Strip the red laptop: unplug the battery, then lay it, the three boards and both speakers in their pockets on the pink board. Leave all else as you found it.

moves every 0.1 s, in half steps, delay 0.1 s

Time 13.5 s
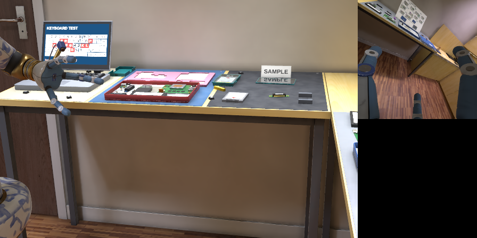C518 R434576568585515449450488414142t500418647i571541647m429541647e358520537

hold
B502499500
B507497500
B514493500
B522489500
B529486500
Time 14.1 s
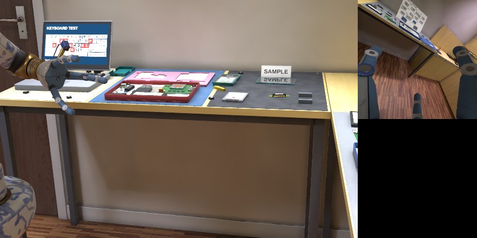C518 R439576571585515449450488414142t500418647i571541647m429541647e363520540

B535483500
B541481500
B545478500
B549476500
B552475500
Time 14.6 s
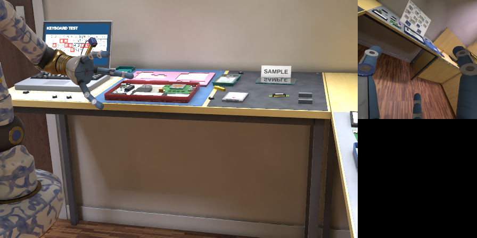C518 R459576584585515449450488414142t500418647i571541647m429541647e383520554

B554474500
B555474500
B555474500
B553475500
B550476500
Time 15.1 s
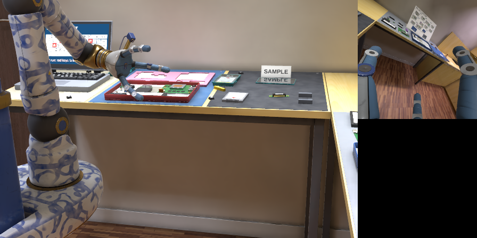C518 R485576602585515449450488414142t500418647i571541647m429541647e408520571

B546477500
B542479500
B537482500
B532485500
B525488500
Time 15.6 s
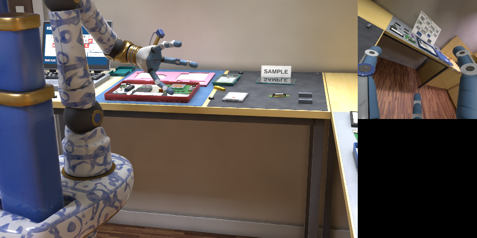C518 R505576615585515449450488414142t500418647i571541647m429541647e428520585

B517492500
B510495500
hold
hold
hold
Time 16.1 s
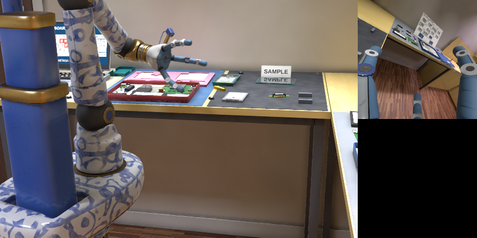C518 R509576618585515449450488414142t500418647i571541647m429541647e433520588

hold
R498498510507500501500
R495494521517498503500
R493488535530496507500
R489486546541496511500
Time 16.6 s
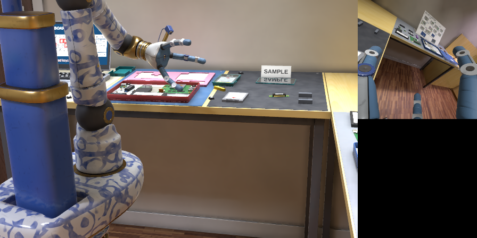C518 R508575622585523452452497412142t500418647i571541647m429541647e431520586

R485484556549496514500
R486486563552498515500
R486486563555498515500
R486488563555500515500
R485488563555502517500
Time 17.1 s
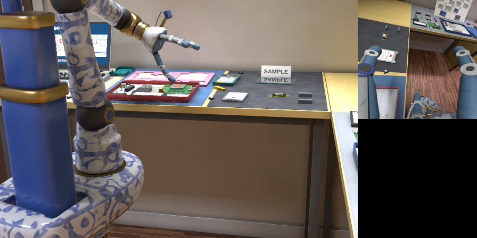C518 R504572638580552471451531418142t500418647i571541647m429541647e430521581

R486490563554502518500
R488492562552502519500
R486492563553504521500
R486494563551506522500
R487494560551506522500
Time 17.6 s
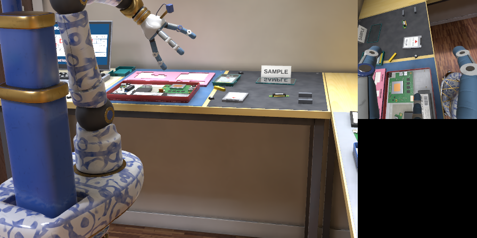C518 R500571656568574499440554441142t500418647i571541647m429541647e430521580

R487496560552508523500
R487498560551508526500
R485500561549508527500
R485500561550506529500
R487500560548506530500
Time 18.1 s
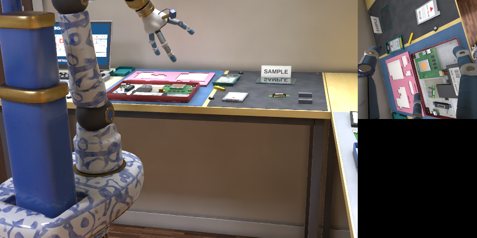C518 R495570673550581530423557472142t500418647i571541647m429541647e432521580

R488500557546508529500
R488502553540508527500
R490502543532504524500
R495502529522502518500
R498502519514502511500
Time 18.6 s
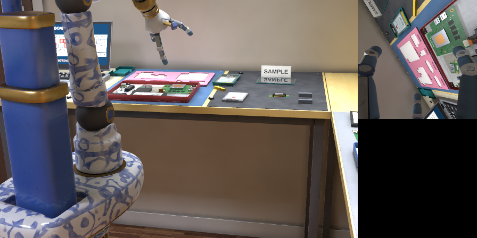C518 R492570686533578553410543493142t500418647i571541647m429541647e434521580

R497502508507502505500
hold
hold
hold
R497516499
R495534498
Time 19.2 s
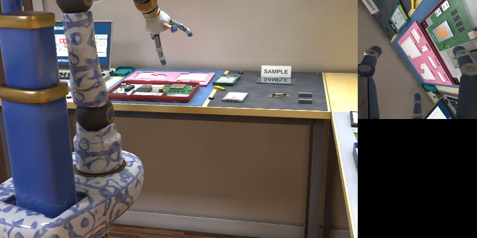C518 R492570687532577556409541496142t500418647i571541647m429541647e434521580

R492552497
R491562495501500497500
R491568495
R494564496
R499554498
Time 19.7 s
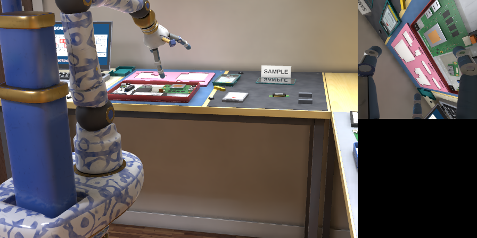C518 R490585686533576556410542496142t500418647i571541647m429541647e434521580

R499542498
R498522496
R499506494
R497502490
R497500490
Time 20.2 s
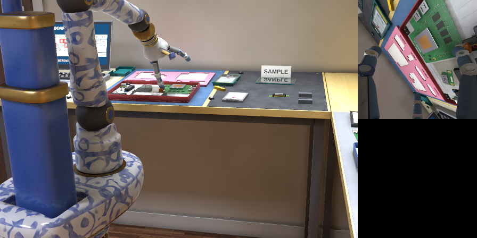C518 R489592685533576556410542496142t500418647i570540647m429541647e434521581

R497500490
R497500490i503502499
R497500490i505503498
R497500490i507504497
Ri508504496
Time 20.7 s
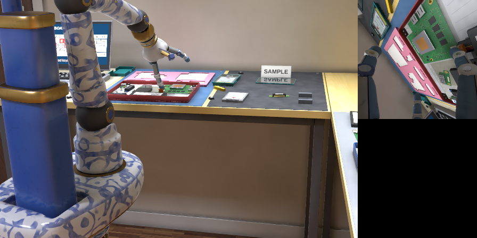C518 R489593683533576556410542496142t500418647i567539648m429541647e433521578

Ri507503497
Ri506503497
Ri506503497
Rt500503500i501501498m502499500
R501496502t500509500i495497499m507496500
R502492504t500512500i491495500m510494500
